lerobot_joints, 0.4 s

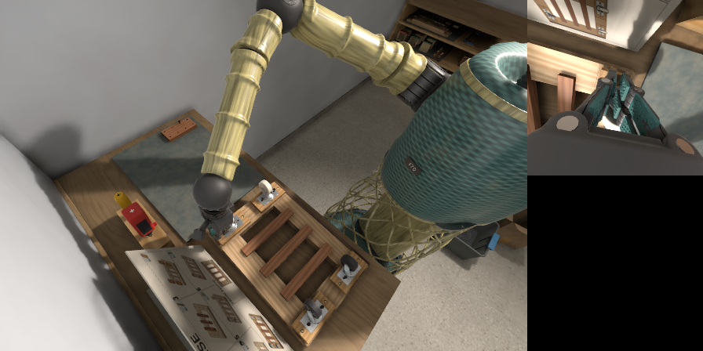R joints 114 20 49 92 -64 -60 32, 798 -42 938, 0 0 -100, 41 -91 0, 8. Torso joints 666. Base. Camera 821 259 1652, -25 -52 -81, -94 33 8
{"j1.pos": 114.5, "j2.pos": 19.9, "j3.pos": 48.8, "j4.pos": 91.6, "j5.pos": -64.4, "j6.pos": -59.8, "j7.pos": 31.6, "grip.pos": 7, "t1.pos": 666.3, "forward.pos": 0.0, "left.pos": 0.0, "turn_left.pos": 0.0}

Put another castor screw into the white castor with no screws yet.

{"j1.pos": 114.3, "j2.pos": 19.8, "j3.pos": 48.6, "j4.pos": 91.5, "j5.pos": -64.5, "j6.pos": -59.4, "j7.pos": 31.7, "grip.pos": 0, "t1.pos": 666.3, "forward.pos": 0.0, "left.pos": 0.0, "turn_left.pos": 0.0}
